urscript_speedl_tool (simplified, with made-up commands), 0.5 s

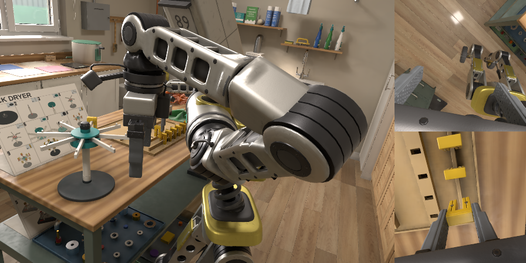R -131 521 1295, 0 100 0, 92 0 -40, 35. L -76 243 470, 0 100 0, -4 0 100, 110. Base. Camera 631, 4 37 93, 99 -11 0

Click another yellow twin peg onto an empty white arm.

right: speedl(in_tool([-0.078, 0.003, -0.088, 0.01, 0.00, -0.71]), a=5)
right: rq_move(196)
left: speedl(in_tool([0.000, 0.000, 0.000, 0.00, 0.00, 0.00]), a=5)
left: rq_move(0)
set_base([0.000, 0.000, 0.000])
